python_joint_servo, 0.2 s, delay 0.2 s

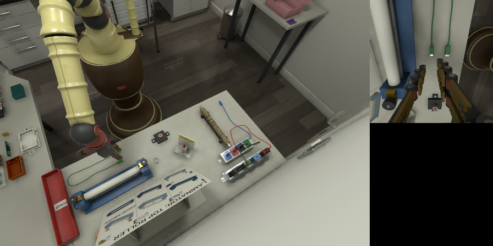R joints 11 37 16 79 7 51 -118, 686 -97 929, -4 11 -99, -98 -22 2, 25. Torso joints 243. Base. Camera 1048 52 1757, -43 21 -88, 37 93 4
arm.servo_j([0.189, 0.648, 0.275, 1.383, 0.125, 0.896, -2.057])
arm.gripper.move(0.025)
torso.move(0.243)
base.move(0.000, 0.000, 0.000)

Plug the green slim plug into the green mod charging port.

arm.servo_j([0.256, 0.696, 0.285, 1.352, 0.224, 0.890, -2.131])
